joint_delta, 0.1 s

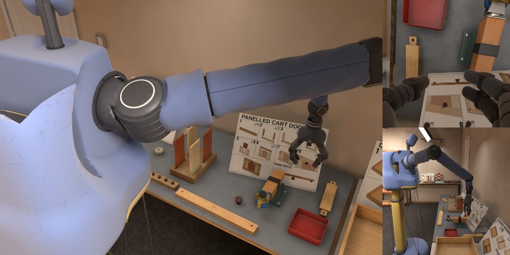R joints 116 61 -147 96 -57 9 34, 686 -621 203, -2 0 -100, 6 100 0, 56, tips 0 -40 176, 15 39 178, -15 39 178. Torso joints 893. Base. Camera -519 -644 1101, 76 36 -54, 42 -91 -2

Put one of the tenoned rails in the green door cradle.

R451507501435538505453501t500500500i500500500m500500500 B500500500
